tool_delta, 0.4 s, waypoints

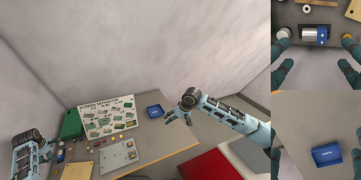R 258 525 283, 0 100 0, -100 0 0, 112, tips 19 -66 131, 19 66 131, -19 66 131, -19 -66 131. L -523 676 150, -6 100 -3, 38 0 -93, 71, tips 19 44 131, 19 -44 131, -19 -44 131, -19 44 131. Base. Head 0 43. Camera 792, 0 68 73, 100 0 0

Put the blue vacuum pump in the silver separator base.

R500500500t500500500i500500500m500500500r500500500 L498496579500500500501t500500500i500500500m500500500r500500500 B500500500
